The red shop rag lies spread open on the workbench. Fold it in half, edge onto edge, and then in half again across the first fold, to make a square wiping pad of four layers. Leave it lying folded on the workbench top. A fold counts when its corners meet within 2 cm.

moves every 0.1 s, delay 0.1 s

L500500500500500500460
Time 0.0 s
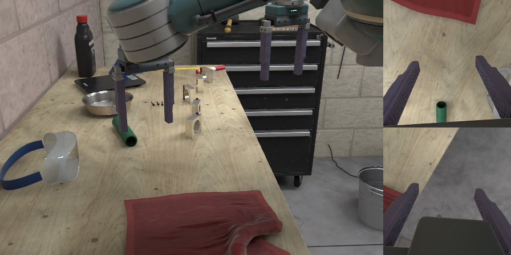C523 R549558462500600500587500549080e601505481 L480573428500600500413500452080e489517373

L501501499500502500460
L503502498500506500460
L506504496500513500500
L509507493500521500500
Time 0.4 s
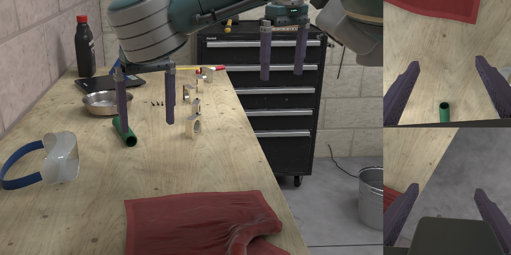C523 R549558462500600500587500549080e601505481 L481573428500600500410500457075e489517373

L512511490500529500460
L515513488500536500462
L516515488500540500500
L516516488500541500500
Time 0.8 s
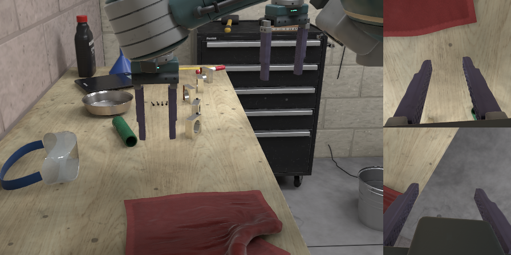C523 R549558462500600500587500549080e601505481 L486578424500600500400500499040e489515369

L516517488500541500500
L516518488500542500500
L515519489500542500500
L514520490499541500500
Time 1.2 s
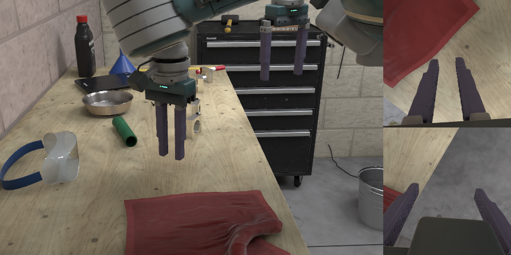C523 R549558462500600500587500549080e601505481 L493585419500600500417499556023e489514364

L513520490499540500500
L512520491500539499500
L509518492500535499500
L507514494500528500500
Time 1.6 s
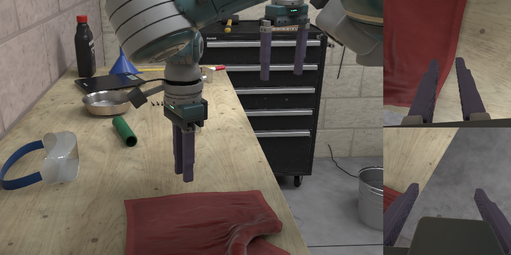C523 R549558462500600500587500549080e601505481 L498593415500600500459500591023e490515363

L506511496500521500500
L504507497500514500500
L501504499500507500500
L500501500
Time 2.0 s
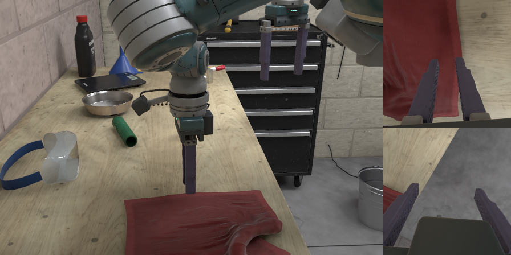C523 R549558462500600500587500549080e601505481 L500597413500600500485500599023e491516363

hold
hold
L500501501
L500505503
L499510505
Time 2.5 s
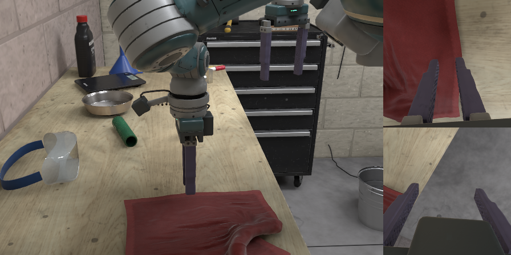C523 R549558462500600500587500549080e601505481 L500598413500600500486500599023e491516363

L499514505
L500515504
L500512502
L500507500500500500494
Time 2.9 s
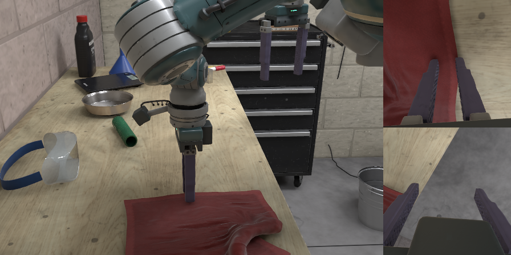C523 R549558462500600500587500549080e601505481 L500603415500600500486500599023e492521365

L500503499
L500502498501500500490
L500502497500500500490
L500501497500500500490
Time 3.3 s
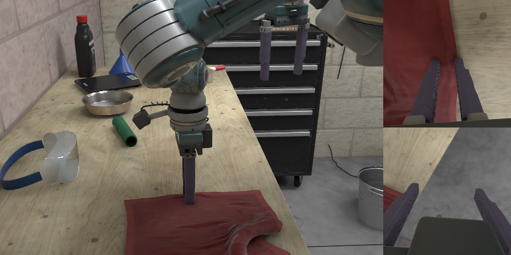C523 R548558462500600500587500549080e601505481 L500604415500600500486500599016e492521365

L501502498500500500493
L501502497500500500495
L501502497
L501502497
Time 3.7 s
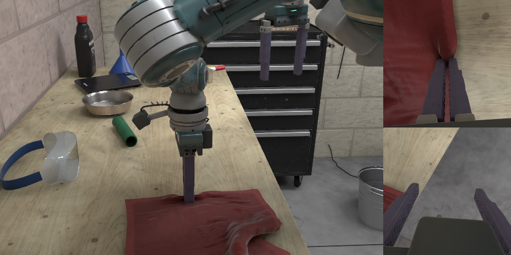C523 R548558462500600500587500549080e601505481 L500604414500600500486500599004e492521364

hold
hold
hold
R500501500500497500460 L501501500
R499503499500494501460 L501499503
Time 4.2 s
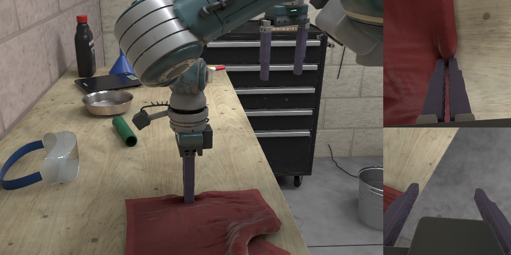C523 R548558462500600500587500549080e601505481 L500604414500600500486500599004e492521364

R498507499500488502460 L501498510
R497509500500482502500 L501497518500501500500
R496512500500477502500 L501497527
R496513499501474503500 L501497532500501500500
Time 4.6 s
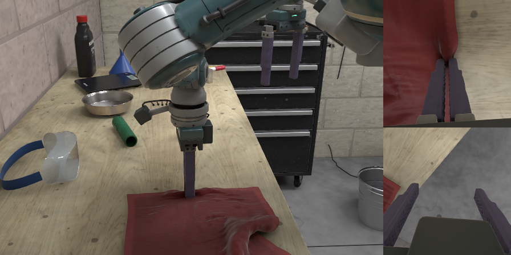C523 R547561462498600500576502565080e601506481 L500603419500600500487500599004e493523367

R496514499501472504500 L502498536
R495514499501472504460 L502499537500502500500
R495514499502472504460 L501500539
R495513499502473504468 L501500539501502501500
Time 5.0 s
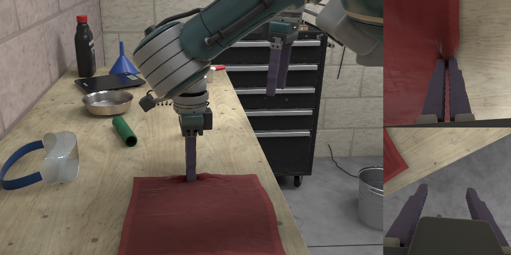C523 R546567461493600499545504589051e602509481 L500603434501600499489501599004e495530378

R496513499502473503500 L502501537
R496513499502474503500 L502501534
R496512499502477503500 L501501529500501500500
R497510499502482503500 L500501523
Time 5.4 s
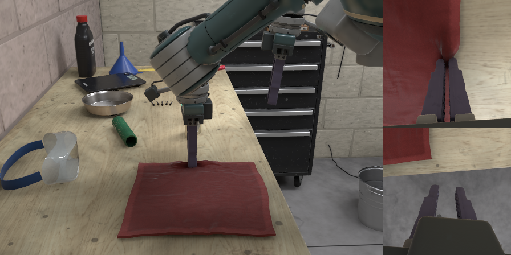C523 R544572461488599499508502600023e603511480 L501603449500600500490500600004e499533393

R498506499502487502500 L500501515
R498504500501492501500 L500501509
R499502500 L500500504
R500501499500499500500 L500500501
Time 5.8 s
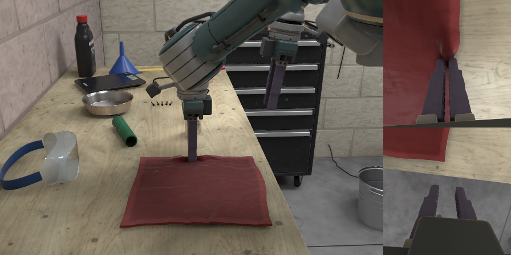C523 R543575461486599499492500600023e603512480 L501603454500600499491501600004e501533400

R500500500
hold
hold
R499501499 L500500500500500500511
R497502499500500501500 L500499500500500500518
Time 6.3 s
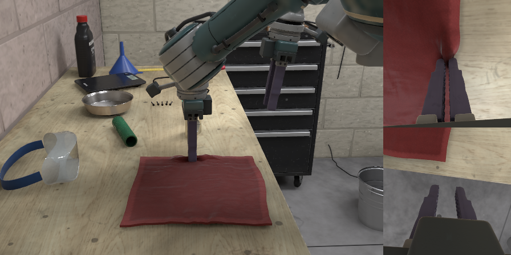C523 R543575461486599499491500600023e603512480 L501603454500600500491500600004e501533400

R494505498500501501500 L500498500
R491507497500501501500 L500496500
R488510496500502502500 L498493500500501500500
R486513495500502503500 L495490500
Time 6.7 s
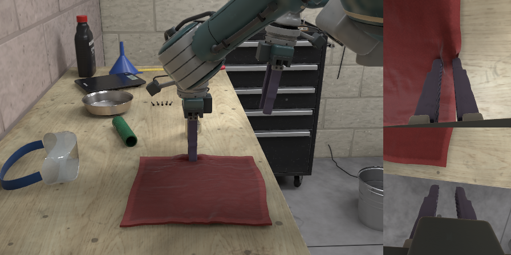C523 R540577460485599499492500600023e602513479 L501602454500600500491500600019e501533400

R483518494500502503500 L487486500500502500500
R481522494500502503500e487509487 L479483500500503500500
R481525493500503503500e486510485 L471486501500504500500
R481527494500503504500 L467493501500504500500
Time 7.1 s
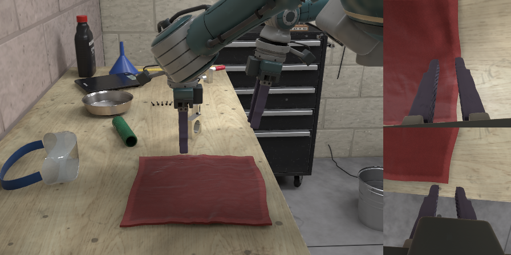C523 R533585457481598499496500600023e597517475 L495596454500600500495500600022e499530399

R484527494500503504500 L467500500500503500500
R487524496500502503500 L470504500500503500500
R491516497500502503500 L479505500
R494510498 L487505500
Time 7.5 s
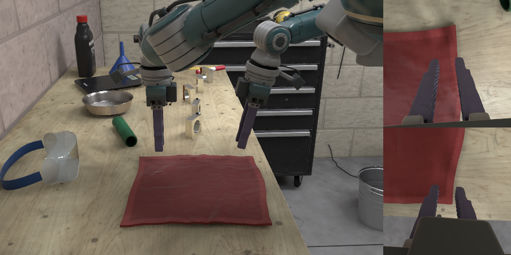C523 R527596455477597500499500600023e593522468 L482596454501600499499501600022e497527402

R498505499
L498501500
hold
hold
R501505499 L500506500
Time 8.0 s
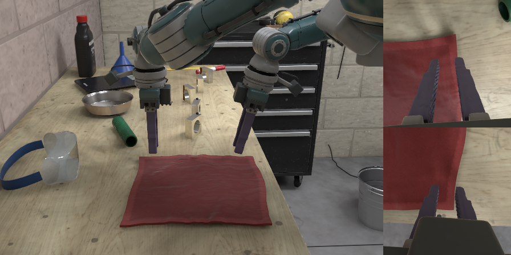C523 R526597455476597500500500600023e593524466 L480597454500600500500500600022e497526403

R501511499 L499512500
R501514498 L500516500
R501513499 L500515501
R501511499 L500511500
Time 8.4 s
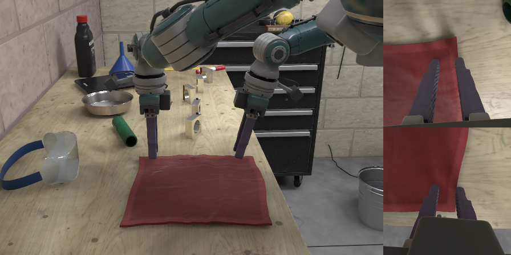C523 R526601454476597500500500600023e592525465 L480601454500600500500500600022e499527405

R500507500500500500494 L500507500501500500495
hold
R500502498500500500490 L500501498500500500490
R501502497500500500490
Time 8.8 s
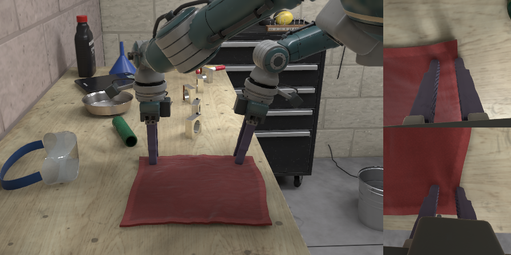C523 R526604454476597500500500600023e592527463 L479604455500600500500500600017e500528405

R501502497500500500490 L500502497500500500495
R501502498 L500502496
R501502497500500500493 L501502496500500500495
R501502496500500500493 L501502496
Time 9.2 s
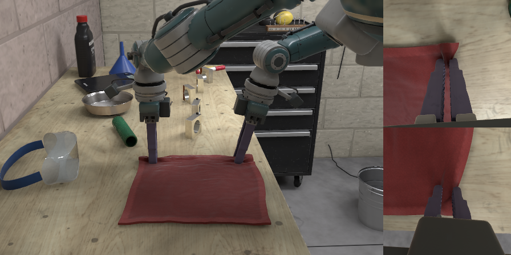C523 R526604454475597500500500600013e592527463 L479604454500600500500500600006e500528404

R501502497500500500495 L501502496
hold
hold
R502502499500500499500
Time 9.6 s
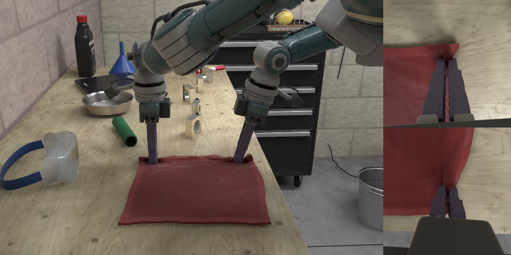C523 R526604453475597500500500600004e592527463 L479604453500600501500499600003e499529403

hold
R502502499500500499490
hold
hold
R502500500 L501499498
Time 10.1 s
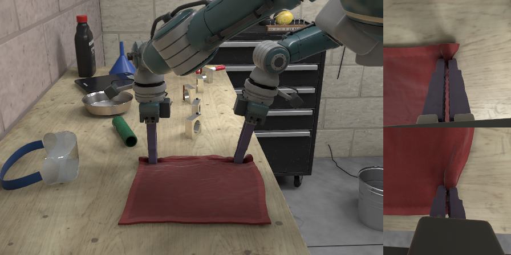C523 R526604452476597500500500600003e592527463 L479604453500600501500499600003e499529403

R502496500500500499500 L501496499
R501489502500500498500 L500489501
R500481504499500496500 L500480504
R499473506499500495500 L500472506
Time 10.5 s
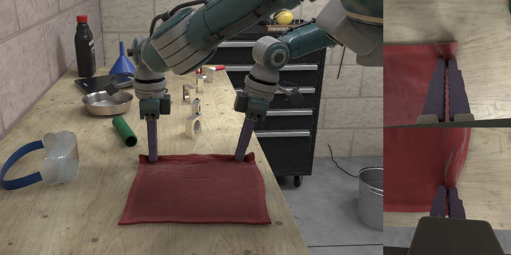C523 R526601453478597500500500600003e592526463 L480601453500600500500500600003e498528403

R500467508499500493500 L500466508
R500463512499500492500 L500462512
R500462516499500492500 L500461516
R500466516499499493500 L501466517
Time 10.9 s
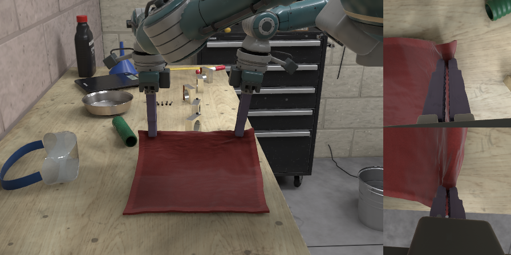C523 R526587457487599498500502600003e589519465 L479587457500600500500500600003e496524403

R500473515499500494500 L500473516
R500481512500500496500 L500481512
R501488509500500497500 L500488509
R501495504 L501495505
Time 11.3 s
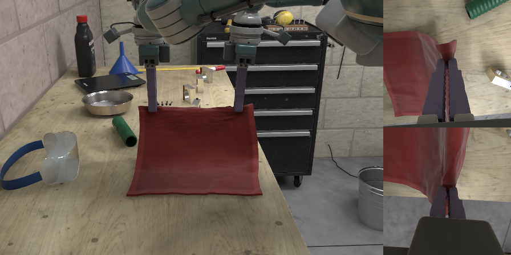C523 R526577463494600497500503600003e585511465 L479577463500600500500500600003e496518410

hold
R500500500
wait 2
R500500497499500501500 L500500496
R500501493498500501500 L500501491
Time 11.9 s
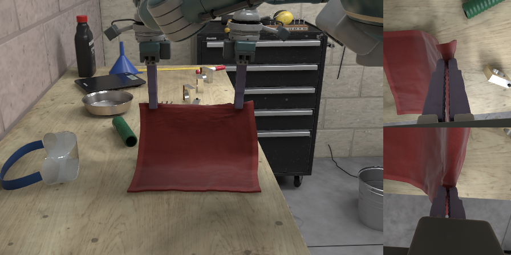C523 R526576463495600497500503600003e584510464 L480576464500600500500500600003e497517411

R500503484496500502500e505501505 L500502483
R500505477495500504500e507505507 L500504477
R501509470493500505500 L500509469
R501515465491500506500 L500515464
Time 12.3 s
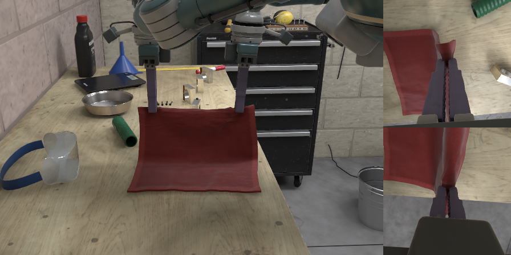C523 R526577458492599493500507600003e586511466 L480577458500600500500500600003e494520404

R501521464490500507500 L501521462
R501524466490500507500 L501524465
R500527469490500507500 L500528468
R500528472490500507500 L499529471500501500500
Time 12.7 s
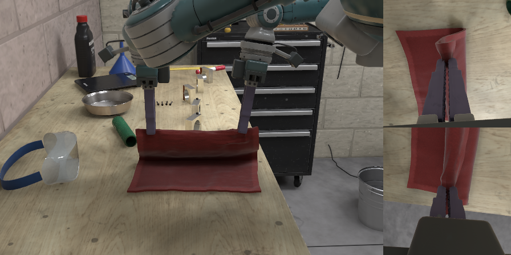C523 R527584444483597480499520598003e591520467 L480584443500600500500500600003e491523389

R500526477491500506500 L500527476
R500524481493500505500 L500525480
R500520486495500504500 L499520485
R500516489496500503500 L499516489
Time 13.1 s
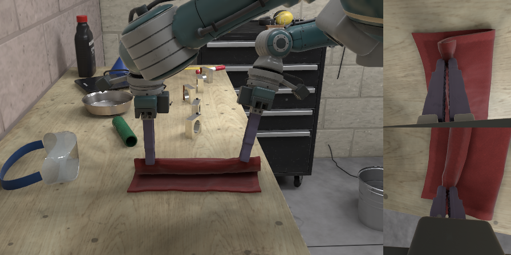C523 R527595433475592469496531595003e595529464 L480596433500600500501500600003e491524379

R500510493497500502500 L500511493
R499506496498500501500 L500507496
R500503499499500501500 L500504498
R500501499
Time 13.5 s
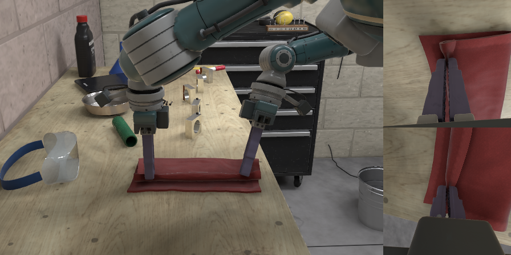C523 R527600430472589465495535593003e596532462 L480601429500600500501500600003e492525377

hold
hold
R500496503 L500495502
R500490506 L500490506
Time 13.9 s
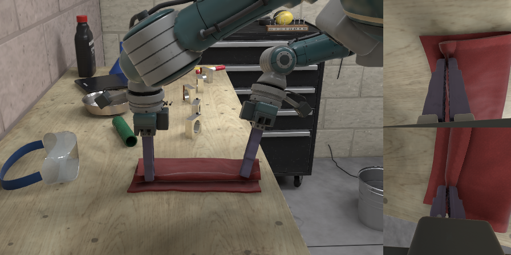C523 R527600430472589465495536593003e596533462 L480601429500600500501500600003e492526377

R500482513 L500482513
R501476518 L501476518
R502474522e505485517 L502472522
R502475522e504484516 L502473523
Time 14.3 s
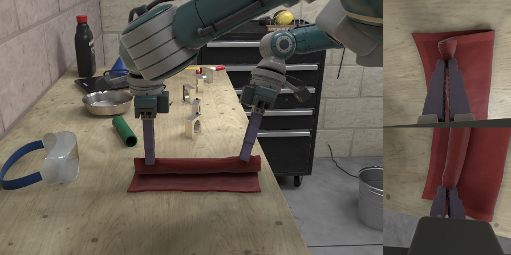C523 R527593436471589465495535593003e598530466 L480593435500600500501500600003e491524380

R502481518 L502480518
R501489510 L501489510
R501499500 L501500500
R500508491 L500508491
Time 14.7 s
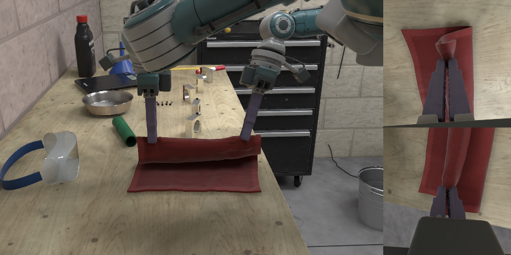C523 R527586442472589465495536593003e599525471 L481586441500600500501500600003e491523386

R500518480 L500518481
R500525474 L499526475
R500527475 L499528475
R499524480 L499525480
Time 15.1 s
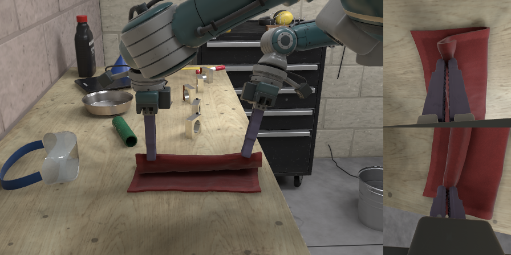C523 R528594434472589464495536593003e598528467 L481594433500600500501500600003e491524381

R500518487 L500518486
R500511492 L500512491
R500505496
L500502499
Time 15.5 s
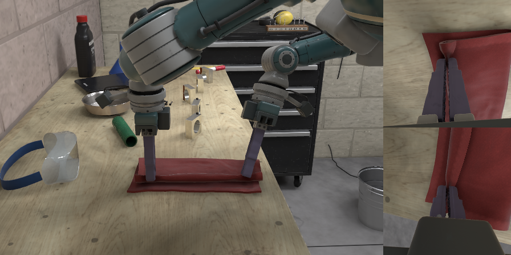C523 R527600429472589465495536593003e597532462 L481601428500600500501500600003e492525376

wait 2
R500499500500500500512 L500500500500500500511
R500498500500500500520 L500500500500500500519
R500496500 L500499500
R500494500 L500497500
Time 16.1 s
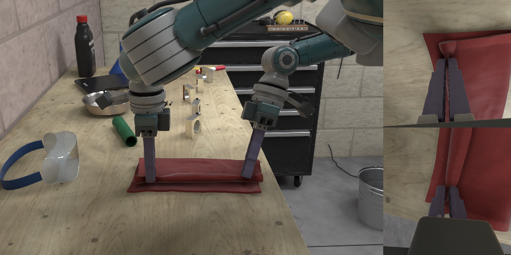C523 R527600429472589465495535593010e597532462 L481601428500600500501500600003e492525376

R500492501 L500492500
R500488501 L500488500
R502481502 L498480502
R504475503 L496474504
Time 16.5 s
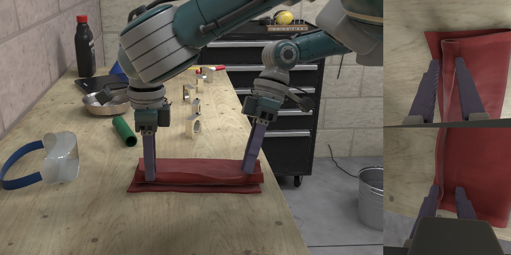C523 R527597429472589465495535593023e597531464 L481598428500600500501500600022e492524375

R505474505 L495471506
R506475506 L494473506
R505481505 L495479505
R504487504 L496487504
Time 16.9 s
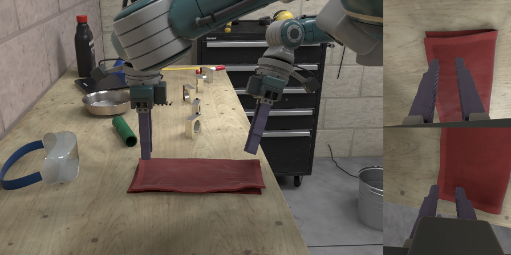C523 R529586431471589465495535593023e599528469 L479587430500600500501500600022e490520376

L498494502
R501498501
hold
hold
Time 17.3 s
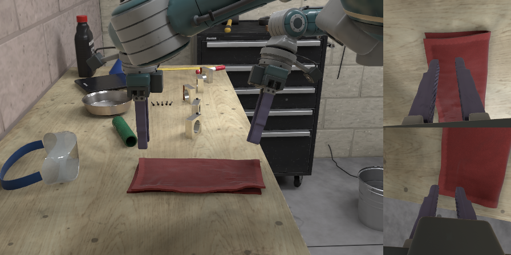C523 R530583432472589465495536593023e600526471 L478583431500600500501500600022e489519377

hold
R500499503500500499540 L500501501500496500505
R501497506501500498540 L500502502500491500500
R502494513504501497540e497489506 L500504504501483500500
R504492520506501496540 L500506505502476500500
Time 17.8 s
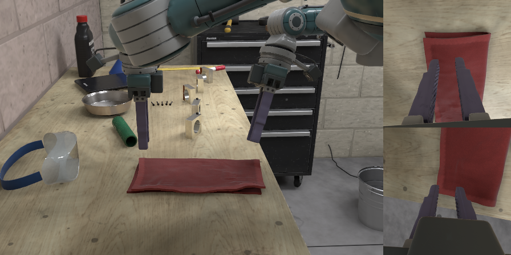C523 R531582433473590465496535594023e600526471 L478584431500600500495500600022e489519377

R505490528507501494540 L500508505503469499500
R505489533508501492540 L500510505504464498500e502503498
R506490536509501492536 L500511504504462498500
R507491538510501492500 L500511503503462498500
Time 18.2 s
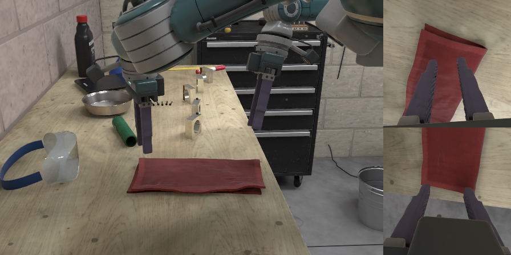C523 R532579444480594474500526597053e598519474 L478587434500600504455496589027e490521377

R507493538510501492500 L500511503503462497500
R506494538510501492500 L500512502503462497500
R506496535509501492500 L500512501503463497500
R506498531508501493500 L500510501503467496500
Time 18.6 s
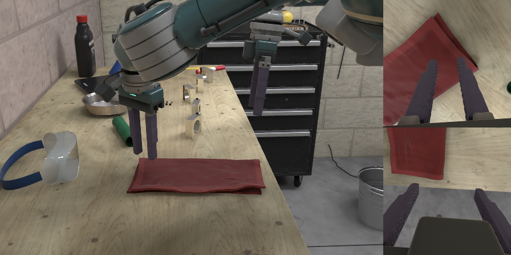C523 R535575459490599488503512599080e596513475 L478592435500600509415496552027e492524376

R504500526507501495500 L499508501503472496500
R503500521506501496500 L500507500502477497500
R502500514504500497500 L500505500501484498500
R501500509502500498500 L500503500501491499500
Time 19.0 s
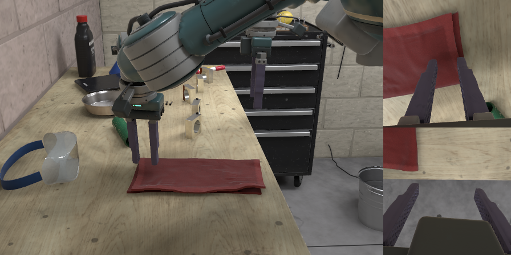C523 R537575470498600498505502600080e593510474 L478596435501599513401499514027e493526375

L500501500500496500500
L500500500500499500500
L500500500
hold
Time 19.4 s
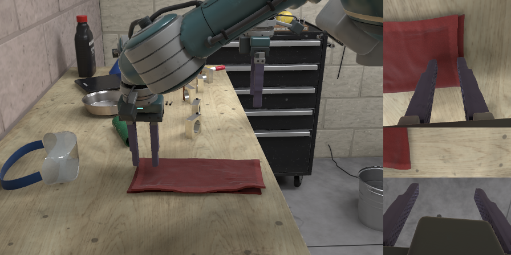C523 R537575473500600499505501600080e592509473 L478596435501599514400500505027e493527374

hold
L501506500
L501512500
L502516500
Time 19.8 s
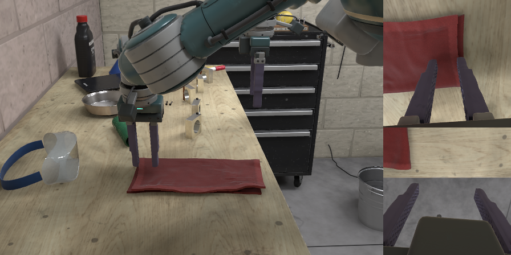C523 R537575473500600500505500600080e592509473 L478597435501599514400500505027e494527374

L501515500
L501512500
L500508500500500500493
L501503500
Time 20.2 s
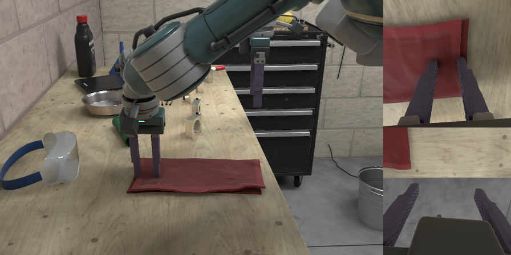C523 R537575473500600500505500600080e592509473 L478603435501599514400500505027e495530376

L502502500500500500490
L503502500500500500490
L504502500500500500490
L504502499500500500490
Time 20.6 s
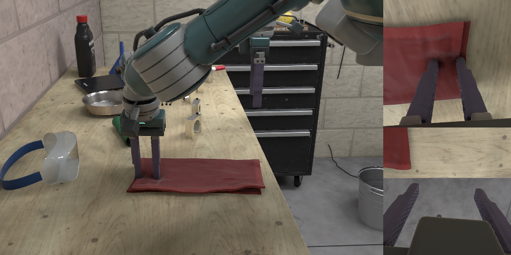C523 R537575473500600500505500600080e592509473 L478603435501599514400500505021e495530376

L504502499500500500491
L504502499500500500494
L504502499499500500495
hold
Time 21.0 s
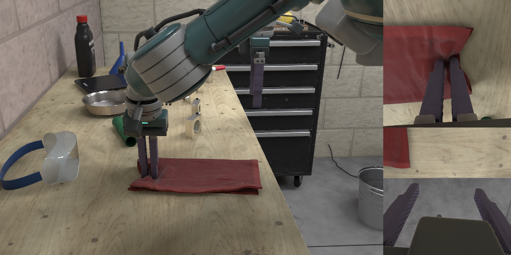C523 R537575473500600500505500600080e592509473 L479603435500599515400499505007e495530375

hold
L502502499500500499500
hold
hold
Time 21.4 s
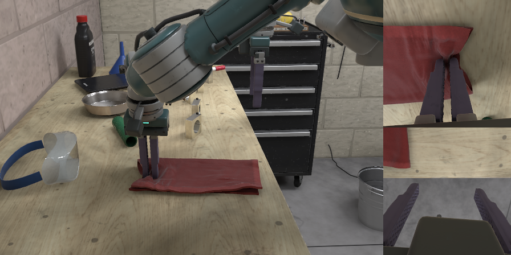C523 R537575473500600500505500600080e592509473 L480603435500599514400500505006e495530375

L503499499
L505495499
L508487499
L510479499
